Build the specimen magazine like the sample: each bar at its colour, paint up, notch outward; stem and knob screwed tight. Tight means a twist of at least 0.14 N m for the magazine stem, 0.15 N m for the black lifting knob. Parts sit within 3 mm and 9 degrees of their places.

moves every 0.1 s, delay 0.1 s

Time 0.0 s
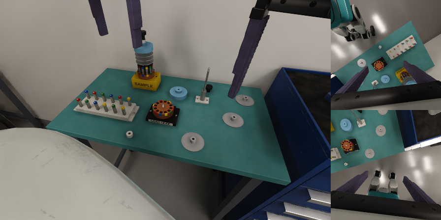C544 R542543292500600500577500436128e588502239 L469539357500600500423500563128e412487311 E539544

hold
E490501
E465505
E432509
E405513
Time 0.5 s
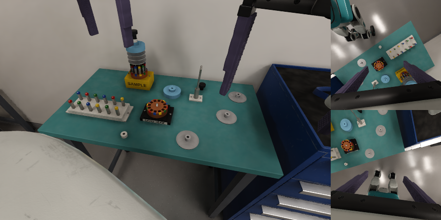C545 R534542297500600500584500446128e586502250 L454539353500600500415500553128e403487300 E532545

E393514
E402513
E430509
hold
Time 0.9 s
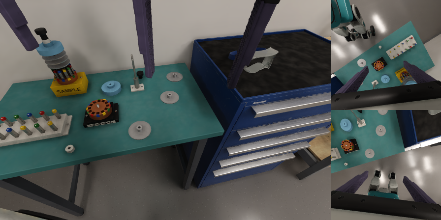C549 R503541307500600500599500486128e570501285 L407538325500600500401500514128e383486255 E508548

hold
hold
hold
hold
hold
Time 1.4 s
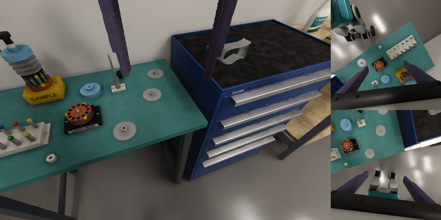C549 R499541307500600500600500491128e567501289 L402538320500600500400500509128e382486249 E505549

hold
B501500504
B505500513
B511500526
B516501539
L499501500 B520501551
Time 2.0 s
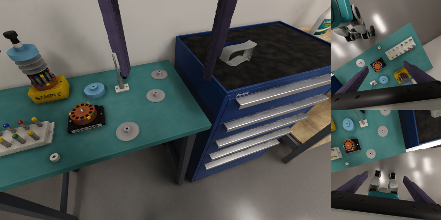C549 R499541307500600500600500491128e566501292 L402537320500600500400500509128e381486248 E505549

R498500500 B523501560
L499500499 B526501567
L499500500 B528502572
B529502574
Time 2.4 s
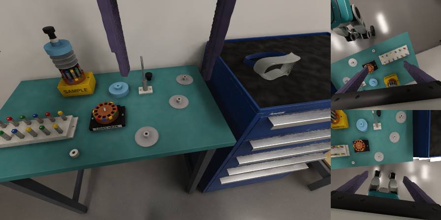C549 R499541307500600500600500491128e565501293 L402537319500600500400500509128e380486247 E505549

B529502574
B528502572
B526502567
B524501560
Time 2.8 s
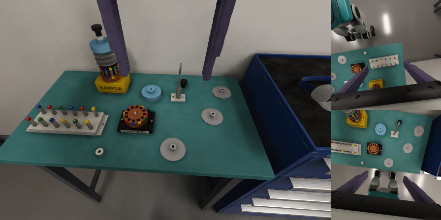C549 R499541307500600500600500491128e565501292 L402538319500600500400500509128e380486247 E505549

B520501551
B516501540
L501500500 B511501528
R501500500 B505500515
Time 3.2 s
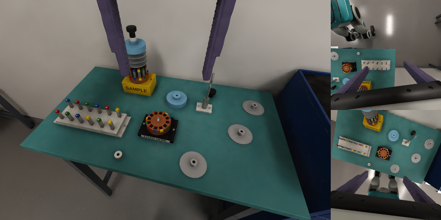C549 R499541307500600500600500491128e566501290 L402538319500600500400500509128e381486248 E505549

R502500500 L502499500
hold
hold
L499501501
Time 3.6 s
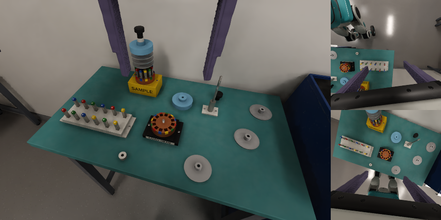C549 R499541307500600500600500491128e567501289 L402537319500600500400500509128e381486249 E505549

hold
hold
hold
hold
L498500499
